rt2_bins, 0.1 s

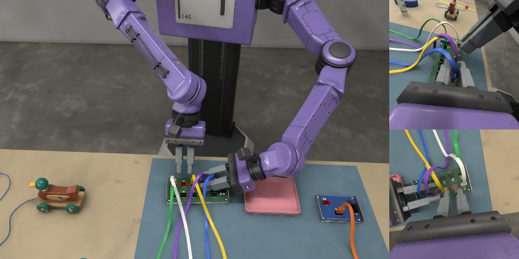R 635 64 860, 42 7 -90, 15 -99 0, 17. L 645 122 829, 22 -88 -41, -97 -25 1, 23. Camera 1124 213 1531, -67 -17 -72, -24 97 -1

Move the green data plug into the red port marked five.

0 128 128 128 128 128 128 209 128 128 128 128 128 128 193
